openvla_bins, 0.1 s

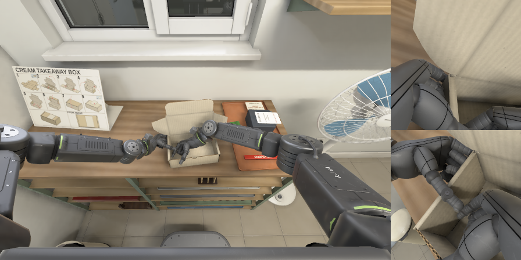R -79 123 655, -49 87 -11, -56 -22 80, 50, tips 18 -5 104, 11 79 105, 5 36 62, -8 34 56, -18 33 50. L -105 59 692, 86 24 44, 27 53 -81, 52, tips 15 6 104, 12 -82 105, 6 -36 60, -8 -34 55, -18 -33 50. Base. Head 0 52. Camera 1404, 0 -62 -78

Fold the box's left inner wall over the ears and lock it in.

128 128 128 128 128 128 111 128 128 128 129 129 128 128 128 128 128 128 128 128 128 128 128 129 129 132 128 129 160 128 128 128 127 127 128 128 128 128 128 128 128 128 128 128 128 128 128 128 128
